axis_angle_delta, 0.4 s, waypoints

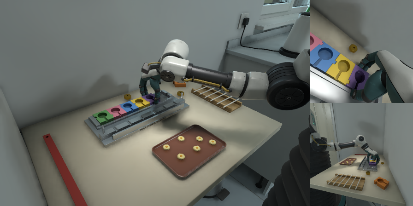R 534 -382 34, 0 -1 -100, 80 -60 0, 55, tips 15 10 125, 23 80 126, 6 80 126, -10 43 56, -22 42 51. Base. Camera 370 268 425, 18 -83 -53, -97 -23 2

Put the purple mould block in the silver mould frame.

position: -0.3 -0.7 2.3; rotation: 0.04 0.04 1.00 2.0; gripper: 7.5; thumb: 0.0 -0.9 0.0; index: 0.0 1.1 0.0; middle: 0.0 1.2 0.0; ring: 0.0 -0.2 0.4; little: 0.1 -0.3 0.4
base: 0.0 0.0 0.0
